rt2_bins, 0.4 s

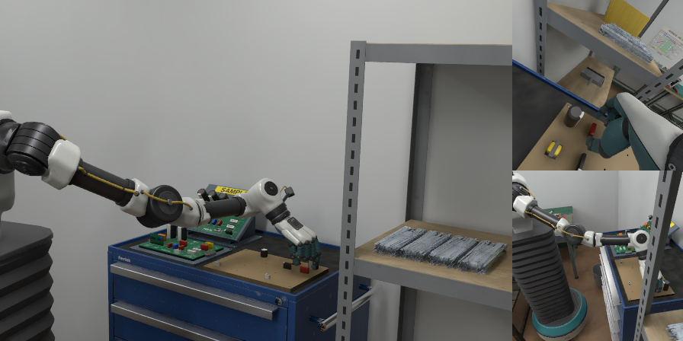R 488 -693 29, 16 -7 -99, -25 -97 3, 23, tips 16 21 124, 15 73 125, 6 44 74, -9 40 65, -21 39 59. Base. Camera -1160 -1129 590, 93 33 -18, 34 -94 3

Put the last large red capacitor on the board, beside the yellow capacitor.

0 128 128 120 128 128 128 219 128 130 128 128 126 128 128 128 128 128 128 128 128 128 128 128 128 128
